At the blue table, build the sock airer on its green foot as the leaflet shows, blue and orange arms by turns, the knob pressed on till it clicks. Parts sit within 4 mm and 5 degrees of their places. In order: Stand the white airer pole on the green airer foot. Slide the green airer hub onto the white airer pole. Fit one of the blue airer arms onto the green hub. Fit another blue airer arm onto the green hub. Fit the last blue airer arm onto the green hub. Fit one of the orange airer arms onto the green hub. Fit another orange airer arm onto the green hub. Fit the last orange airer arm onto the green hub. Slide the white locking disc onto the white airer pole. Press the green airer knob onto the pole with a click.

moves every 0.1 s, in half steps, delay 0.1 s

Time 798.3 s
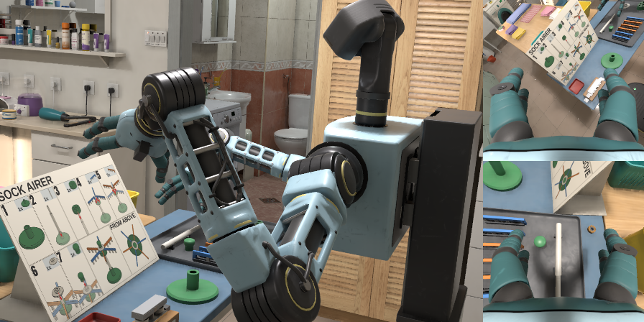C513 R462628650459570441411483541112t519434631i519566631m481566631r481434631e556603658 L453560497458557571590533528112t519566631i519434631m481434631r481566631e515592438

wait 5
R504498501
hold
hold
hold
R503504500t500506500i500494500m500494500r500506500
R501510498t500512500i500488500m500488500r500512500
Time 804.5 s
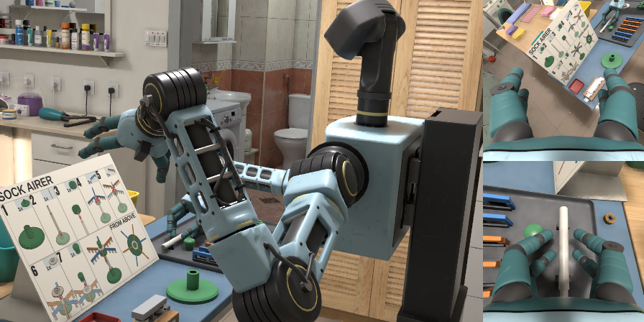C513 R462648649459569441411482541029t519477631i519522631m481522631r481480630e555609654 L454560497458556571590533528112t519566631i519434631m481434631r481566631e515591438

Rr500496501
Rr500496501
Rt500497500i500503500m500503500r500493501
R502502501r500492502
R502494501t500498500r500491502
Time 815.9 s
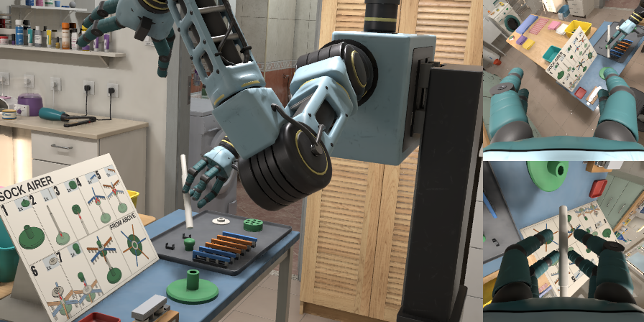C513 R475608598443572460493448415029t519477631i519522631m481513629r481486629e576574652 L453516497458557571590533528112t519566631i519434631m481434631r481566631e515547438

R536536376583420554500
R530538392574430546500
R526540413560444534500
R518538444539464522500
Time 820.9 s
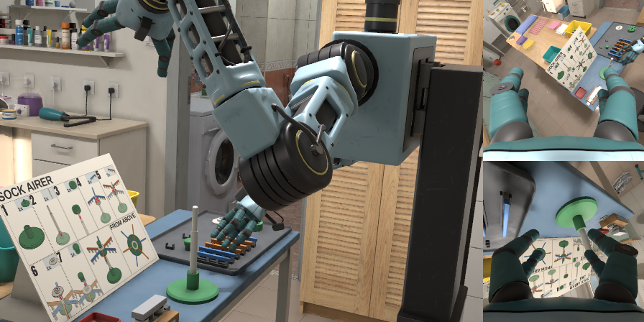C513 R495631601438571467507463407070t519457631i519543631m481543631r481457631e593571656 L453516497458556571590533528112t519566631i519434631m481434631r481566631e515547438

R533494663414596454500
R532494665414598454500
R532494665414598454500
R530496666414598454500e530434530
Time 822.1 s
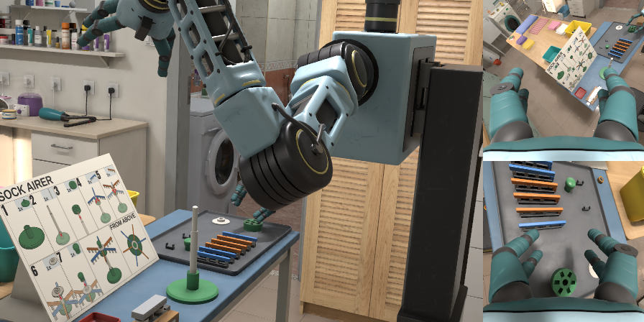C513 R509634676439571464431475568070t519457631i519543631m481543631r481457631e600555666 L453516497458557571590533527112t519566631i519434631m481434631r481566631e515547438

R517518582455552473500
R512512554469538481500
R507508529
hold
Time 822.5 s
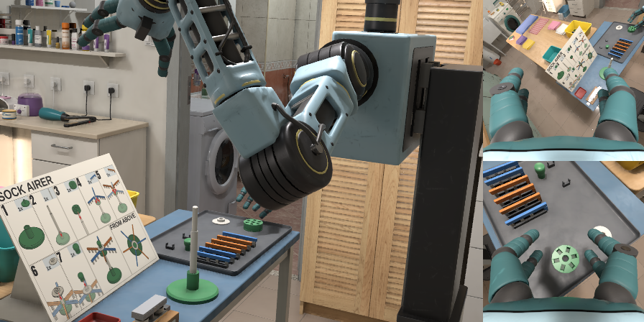C513 R511637687439570464448499586070t519457631i519543631m481543631r481457631e595558665 L453516497458557571590533527112t519566631i519434631m481434631r481566631e515547438

hold
hold
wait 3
R502510501500494500500
R502520501501490498500
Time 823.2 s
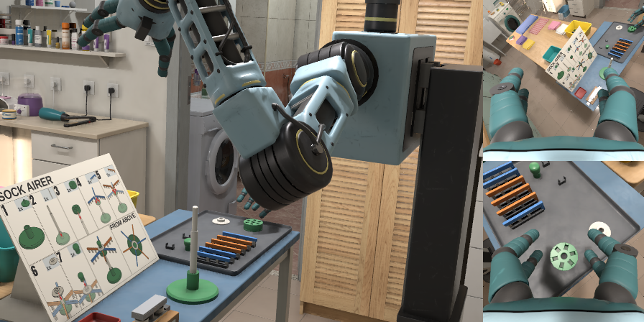C513 R511637687439571464449500586070t519457631i519543631m481543631r481457631e595559665 L453516497458557571590533528112t519566631i519434631m481434631r481566631e515547438

R502534501501486498500
R500542500501486498500
R501544498500490500500
R501542498
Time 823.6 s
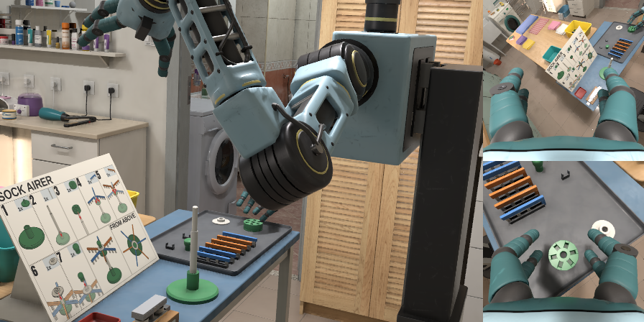C513 R511642688442571460444500583070t519457631i519543631m481543631r481457631e588563663 L453515497458557571590533528112t519566631i519434631m481434631r481566631e515547438

R503532497
R501522498
hold
hold
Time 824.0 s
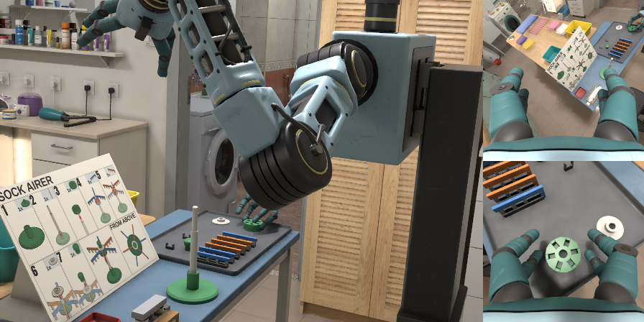C513 R511647687442571459442500582070t519457631i519543631m481543631r481457631e584566661 L453516497458557571590533528112t519566631i519434631m481434631r481566631e515547438

hold
hold
Rm500491500r500507500
Rm500489501r500511501
Rm500486499r500514499
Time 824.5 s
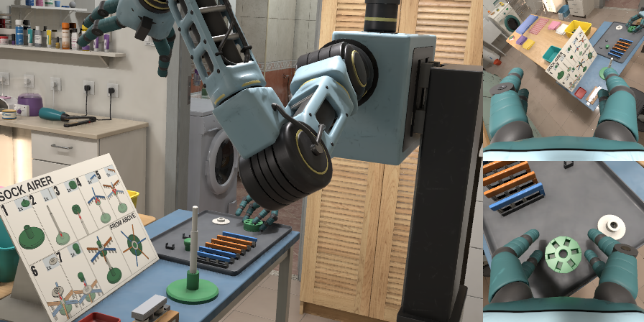C513 R511648687442571459442500582070t519457631i519543631m481539631r481460631e583566661 L453516497458557571590533528112t519566631i519434631m481434631r481566631e515547438

Rm500487499r500514499
Rm500487498r500513498
Rm500487498r500513498
Rr500513498
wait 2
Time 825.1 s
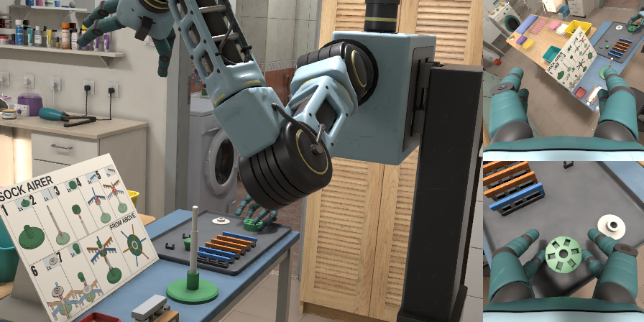C513 R511648687442571459443500582070t519457631i519543631m481535631r481465631e583566661 L453516497458557571590533528112t519566631i519434631m481434631r481566631e515547438

R501488498
R501474498
R500450487500502500500
R497430469500506500500e572448529
R490416434500512500500
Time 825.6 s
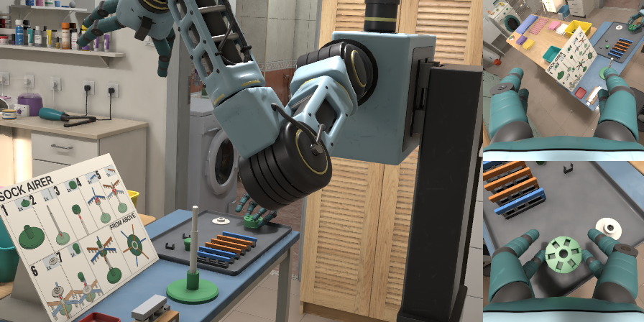C513 R511642686442571461443500582070t519457631i519543631m481535631r481465631e590562663 L453516497458557571590533527112t519566631i519434631m481434631r481566631e515547438

R482412396500518500500
R478412364497522500500
R474412348497526500500
R475416346496526502500
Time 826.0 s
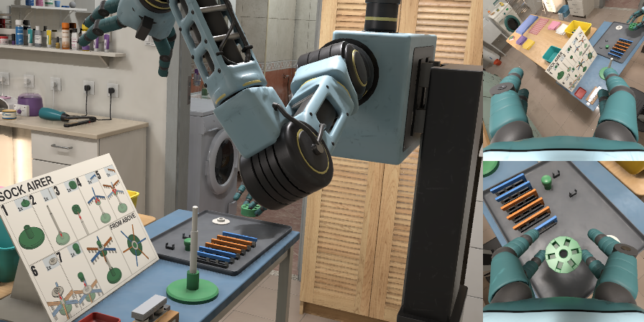C513 R507629670439572468453499588070t519457631i519543631m481535631r481465631e602548668 L453515497458557571590533528112t519566631i519434631m481434631r481566631e515547438

R474418350497524503500
R476420354496524505500
R476420357496522505500
R475418359496522505500
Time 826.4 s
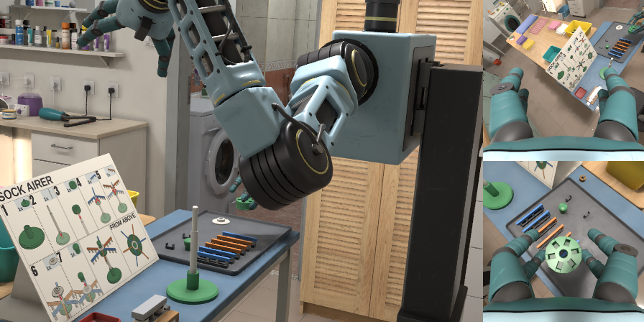C513 R503618648435572476465499594070t519457631i519543631m481535631r481465631e605539670 L453516497458557571590533528112t519566631i519434631m481434631r481566631e515547438

R472416356497524503500
R469412354499528504500
R467410352499530504500
R468412351499532504500e439638449
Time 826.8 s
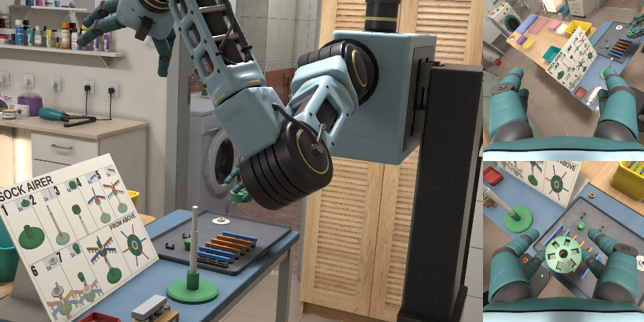C513 R499605625432572484477500597070t519457631i519543631m481535631r481465631e602549668 L453516497458557571590533528112t519566631i519434631m481434631r481566631e515547438

R470420349500532503500e410656424
R471434345500530503500e384660395
R469452341499530502500e369652367
R470470337499528502500e367628347
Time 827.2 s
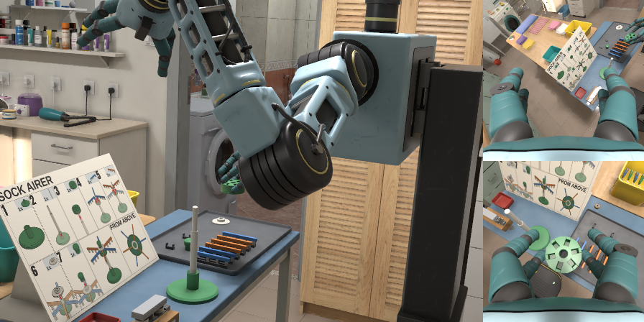C513 R494595602430571495493500600070t519457631i519543631m481535631r481465631e587573654 L453516497458557571590533528112t519566631i519434631m481434631r481566631e515547438

R472484341500526500500e377598342
R477494356500522500500e398566354
R484498388500516500500e426538386
R490498424500512503500
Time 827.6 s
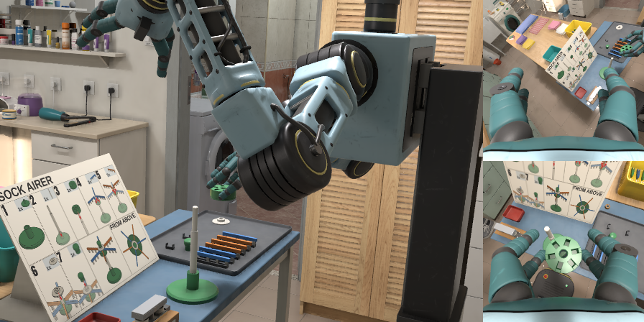C513 R489594579430571504506500600070t519457631i519543631m481535631r481465631e570586632 L453516497458557571590533528112t519566631i519434631m481434631r481566631e515547438

R498498459
hold
R502500494
hold
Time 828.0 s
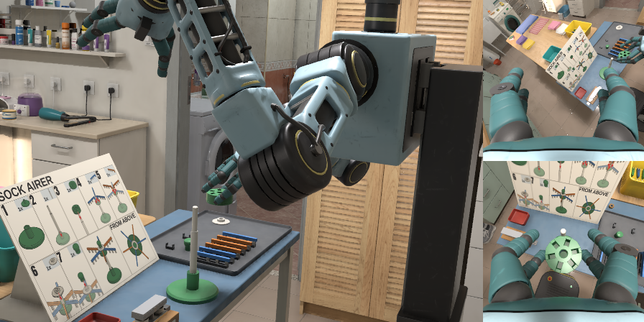C513 R488593574430571507509500600070t519457631i519543631m481535631r481465631e568587627 L453516497458557571590533528112t519566631i519434631m481434631r481566631e515547438

hold
hold
hold
hold
hold
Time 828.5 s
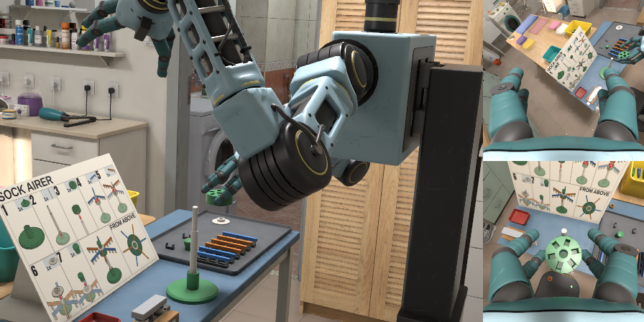C513 R488594574430571506509500600070t519457631i519543631m481535631r481465631e568587627 L453516497458556571590533528112t519566631i519434631m481434631r481566631e515547438

hold
hold
R503500503
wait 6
R495498503
R483498504
R464498506498502499500
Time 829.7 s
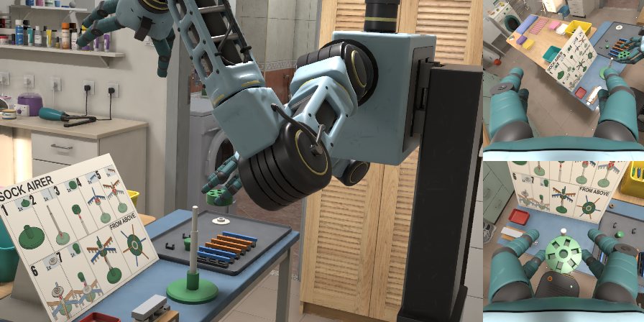C513 R488594574430571507509500600070t519457631i519543631m481535631r481465631e567587627 L453516497458556571590533528112t519566631i519434631m481434631r481566631e515547438

R447500508
R438502508
R441506508e464490490
R456510505e474492497
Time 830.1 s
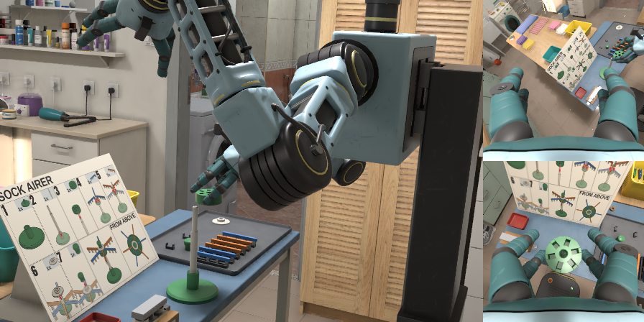C513 R480594575430571507510500599070t519457631i519543631m481535631r481465631e562586624 L453516497458557571590533528112t519566631i519434631m481434631r481566631e515547438

R476516504
R492524504
R500532503
R503542503
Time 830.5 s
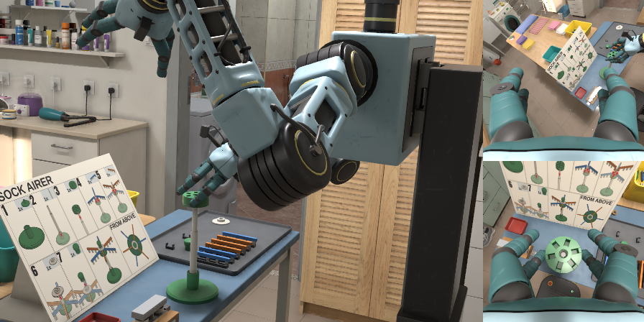C513 R475597576430571507510500599070t519457631i519543631m481535631r481465631e562586625 L453516497458557571590533528112t519566631i519434631m481434631r481566631e515547438

R504552501
R503558500
R503558500e515504504
R504548501e512502505
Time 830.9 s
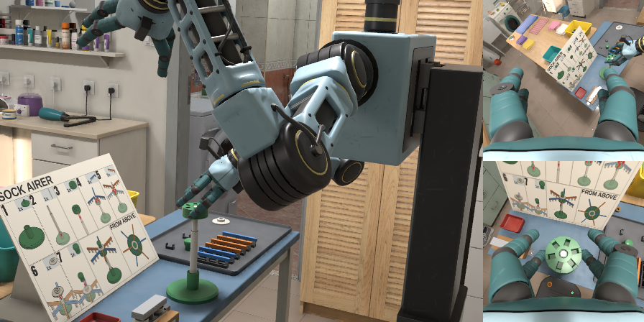C513 R475605576430571507510500599070t519457631i519543631m481535631r481465631e565587625 L453516497458556571590533528112t519566631i519434631m481434631r481566631e515547438

R504534501e507500504
R504520501e504500501
hold
hold
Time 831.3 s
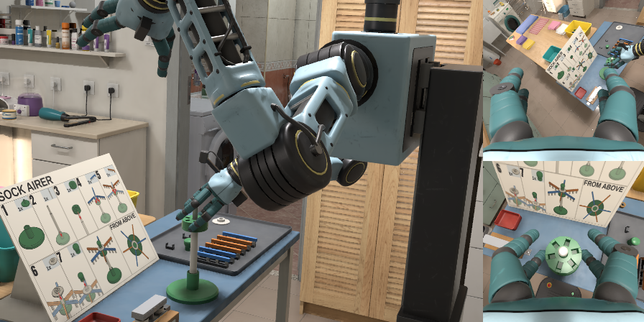C513 R475610576430571507510500599070t519457631i519543631m481535631r481465631e566587626 L453516497458556571590533528112t519566631i519434631m481434631r481566631e515547438

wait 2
R503500503m500494499r500506499
Rm500501500r500501500
Rt500498500i500502500m500502500r500498500
Rt500495500i500505500m500504500r500496500
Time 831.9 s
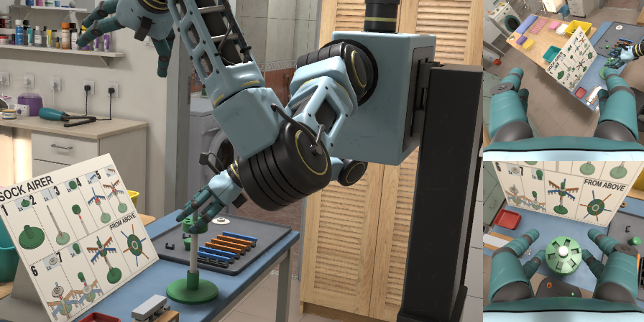C513 R475611576430571507510500600070t519457631i519543631m481536631r481464631e566587626 L453516497458556571590533528112t519566631i519434631m481434631r481566631e515547438

Rt500497500i500503500m500504500r500495500
Rt500499500m500503500
Rm500508500r500492500
hold
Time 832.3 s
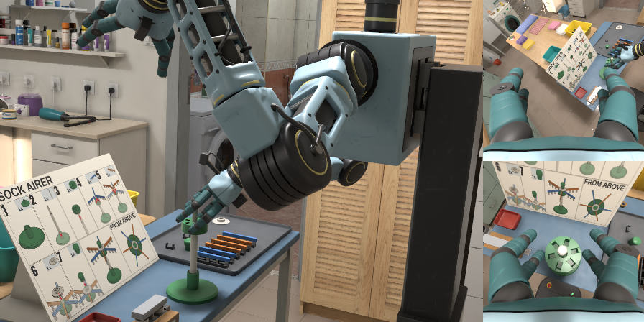C513 R475611576430571507510500600076t519454631i519546631m481540631r481460631e566587626 L453516497458556571590533528112t519566631i519434631m481434631r481566631e515547438

R503494500r500495500
R504488501
R508476499
R516460500
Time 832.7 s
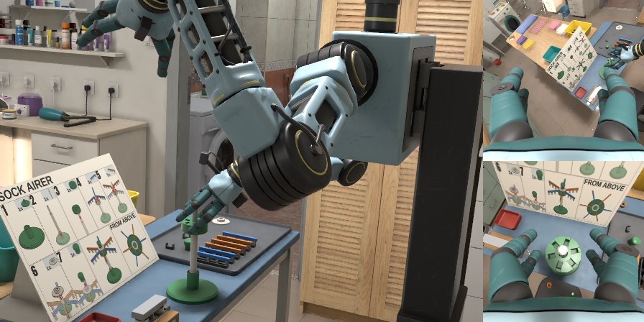C513 R475610576430571507510500600076t519454631i519546631m481546631r481455631e566587626 L453516497458556571590533528112t519566631i519434631m481434631r481566631e515547438

R518446500
R521436500e488496498
R518440500e486496498
R516452500
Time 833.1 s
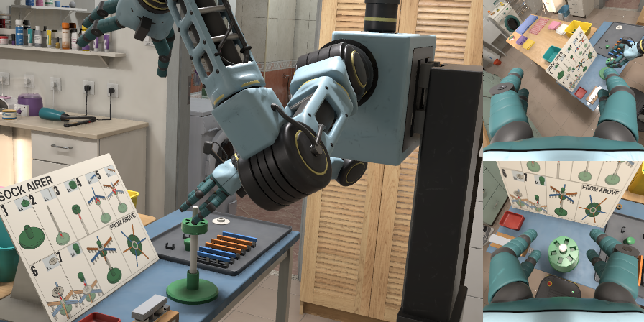C513 R478602575430571506510501600076t519454631i519546631m481546631r481454631e565587626 L453516497458556571590533528112t519566631i519434631m481434631r481566631e515547438

R513470500
hold
R504492501
hold
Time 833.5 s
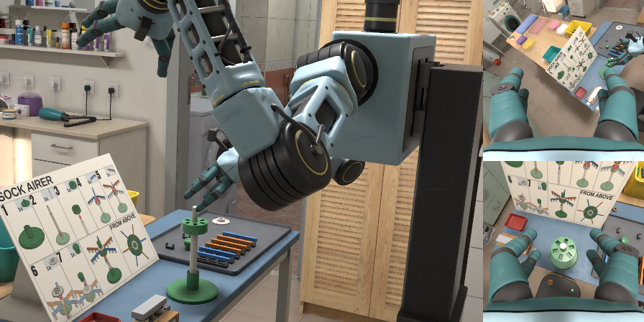C513 R479597575430571507510501600076t519454631i519546631m481546631r481454631e564587625 L453516497458556571590533528112t519566631i519434631m481434631r481566631e515547438

hold
hold
R504496517500504500500t500505500i500494500m500495500r500505500
R506494536500506500500t500511500i500488500m500488500r500511500
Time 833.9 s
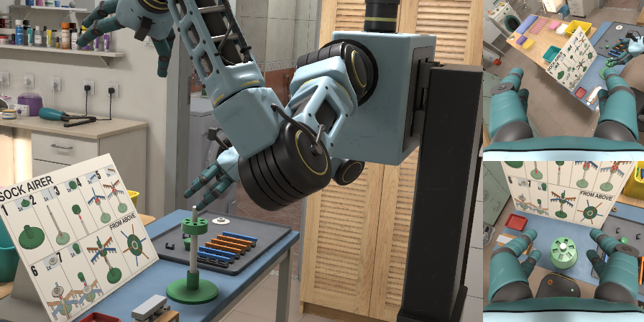C513 R479597576430571507510500599074t519455631i519545631m481545631r481455631e564587625 L453516497458556571590533528112t519566631i519434631m481434631r481566631e515547438

R509488573500510500500t500511500i500488500r500511500
R511488606502514501500t500511500i500488500m500489500r500511500e532488558
R512498625502518501500t500512500i500488500m500488500r500512500e544484569
R511516630502520501500t500512500i500488500m500488500r500512500e553482568
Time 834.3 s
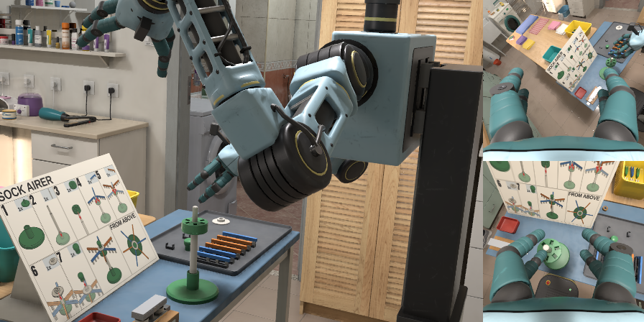C513 R480596589431571511516500599046t519469632i519531631m481532631r481468631e569585633 L453516497458556571590533528112t519566631i519434631m481434631r481566631e515547438

R510548618502522501500t500513500i500488500m500488500r500513500e559484554
R509578601500522500500t500512500i500487500m500487500r500513500e562488539
R507610585500524500500t500505498i500494498m500493498r500506498e557496522
R507632569500522500500t500512496i500483494m500482494r500517494e550502506
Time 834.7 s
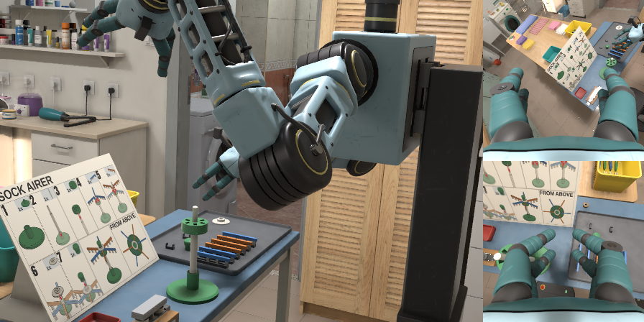C513 R481605606432571519528500596019t519483631i519518631m481519631r481481631e578583640 L453516497458556571590533527112t519566631i519434631m481434631r481566631e515547438

R509640557502522501500t500504499i500495499m500495499r500505499e541506495
R509636549502520501500t500509498i500487496m500487496r500513496
R508618540502516501500t500496502i500505503m500505503r500495503
R507598532500512500500r500495503e522518464
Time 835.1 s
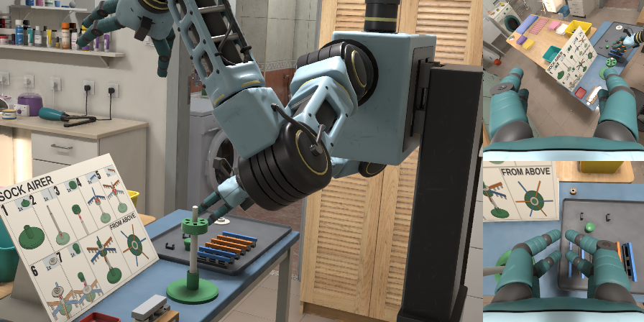C513 R482626614435571527538500592002t519490629i519508628m481508628r481491628e583584639 L453516497458557571590533528112t519566631i519434631m481434631r481566631e515547438

R506570524500508500500i500507503m500507503e521518463
R506548515500506500500r500497501e518516463
R505528507
hold
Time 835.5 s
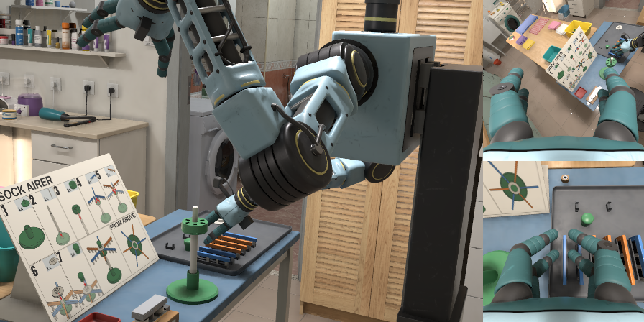C513 R482636618436571530542500591013t519485631i519515631m481515631r481485631e586587634 L453516497458557571590533528112t519566631i519434631m481434631r481566631e515547438

hold
hold
hold
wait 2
R502510501
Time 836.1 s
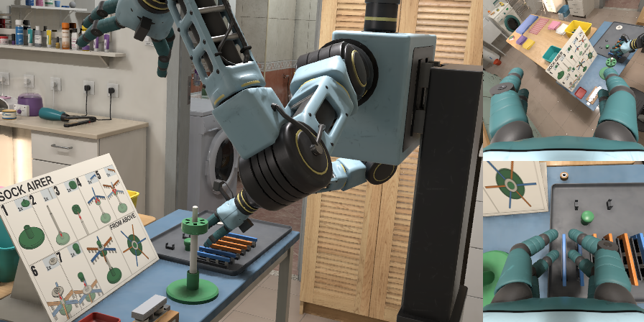C513 R482636618436571530542500591014t519485631i519515631m481515631r481485631e586587633 L453516497458557571590533528112t519566631i519434631m481434631r481566631e515547438

R502520501
R502530501
R504534501e504508480
R504532501e506510477
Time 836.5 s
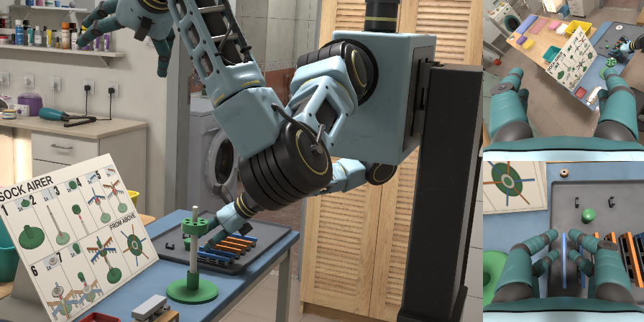C513 R482640618436571530542500591014t519485631i519515631m481515631r481485631e586587632 L453516497458557571590533528112t519566631i519434631m481434631r481566631e515547438

R504530501e508510475
R503522500
R503516500
hold
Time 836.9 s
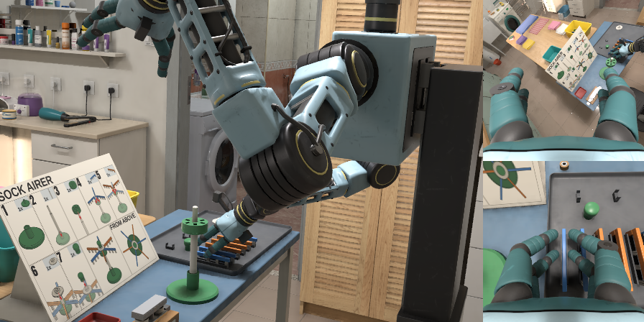C513 R482644618436571530542500591014t519485631i519515631m481515631r481485631e587589628 L453516497458556571590533528112t519566631i519434631m481434631r481566631e515547438

hold
hold
hold
Rm500492499r500508499
Rm500487495r500513495
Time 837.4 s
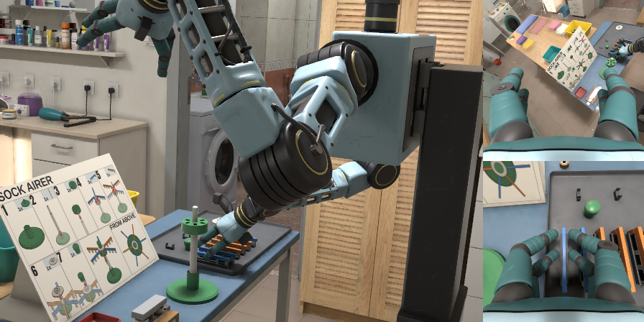C513 R482645618436571530542500591014t519485631i519515631m481514631r481486631e587589628 L453516497458556571590533528112t519566631i519434631m481434631r481566631e515547438

Rm500487495r500513495
Rm500488494r500512494
Rm500488494r500512494
hold
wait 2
